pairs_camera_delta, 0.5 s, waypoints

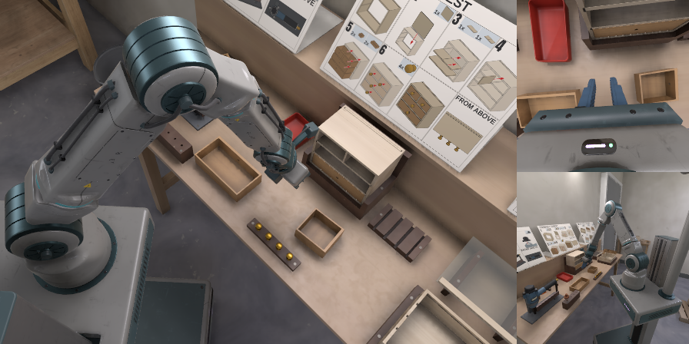R 78 6 1072, 22 26 94, 69 63 -34, 25. Base. Camera 1030, 4 -51 -86

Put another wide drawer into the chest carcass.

position x=-80 y=-7 z=+33 rotation rx=-7.7 ry=-6.7 rz=+3.7 grip=+1 | base forward=+0 left=+0 turn_left=+0.0
